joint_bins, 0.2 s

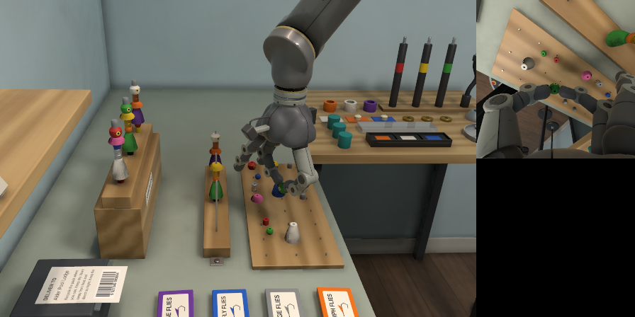R joints -26 28 -23 120 9 41 17, 513 48 78, 0 0 -100, 78 -62 0, 13, tips 0 -21 158, 30 112 167, 0 16 161, -30 111 167. Torso joints 734. Camera 370 827 538, 26 -85 -45, -95 -30 2

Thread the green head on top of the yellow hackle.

113 134 108 118 135 141 185 0 128 128 128 128 128 128 128 128 128 128 128 128 128
